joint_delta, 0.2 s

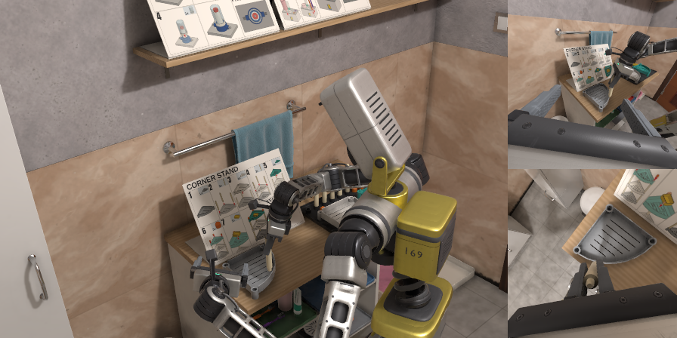R joints 66 12 -73 109 -126 98 56, 397 46 153, 28 16 -95, 51 -86 1, 17. L joints -19 50 44 116 -56 76 -64, 356 320 293, 48 -84 -24, -88 -45 -17, 110. Torso joints 410. Base. Camera -363 1192 1171, 50 -73 -47, -84 -54 -6

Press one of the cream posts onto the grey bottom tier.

R504438479447490477480484 B500500500
